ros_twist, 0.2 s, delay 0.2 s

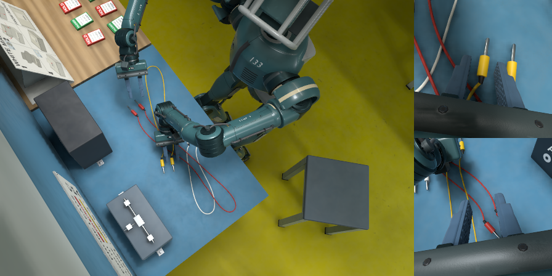R 497 -94 965, 15 69 -70, 98 -21 0, 32. L 454 157 825, 15 69 -71, 98 -22 0, 32. Base. Camera 613 500 2227, -22 -25 -94, -90 41 10

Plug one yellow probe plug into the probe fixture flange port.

right_twist: {linear: {x: 0.000, y: 0.000, z: 0.000}, angular: {x: 0.00, y: 0.00, z: 0.00}}
right_gripper: {position: 0.032}
left_twist: {linear: {x: 0.001, y: -0.001, z: -0.005}, angular: {x: 0.00, y: 0.00, z: 0.00}}
left_gripper: {position: 0.032}
cmd_vel: {linear: {x: 0.000, y: 0.000}, angular: {z: 0.00}}
